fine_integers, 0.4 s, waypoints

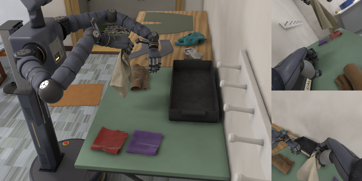R 514 -61 399, 11 54 -84, 94 23 26, 0, tips 11 52 119, 23 55 125, 3 58 125, -12 51 122, -27 53 109. L 606 186 139, -2 -38 -93, -19 91 -37, 34, tips 15 -22 125, 21 -72 126, 4 -72 126, -13 -72 122, -27 -74 109. Base. Camera 801 -1345 1019, -16 82 -55, 99 15 -6
51433,-6129,39854,-16516,-22607,-7565,0,1133,5219,11922,2342,5470,12506,309,5791,12500,-1229,5110,12176,-2711,5316,10939,60609,18612,13878,2768,-30144,5880,3435,1460,-2236,12454,2085,-7158,12568,406,-7183,12561,-1281,-7221,12177,-2729,-7447,10900,0,0,0

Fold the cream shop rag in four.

51174,-5764,40054,-13692,-24321,-7113,0,1962,7505,10491,1925,3664,11605,444,4776,12008,-1229,5102,12176,-2710,5312,10940,60380,20094,16378,3847,-28330,5377,3666,1452,-2083,12453,2081,-7165,12566,406,-7283,12562,-1281,-7321,12178,-2729,-7547,10901,-10,0,2
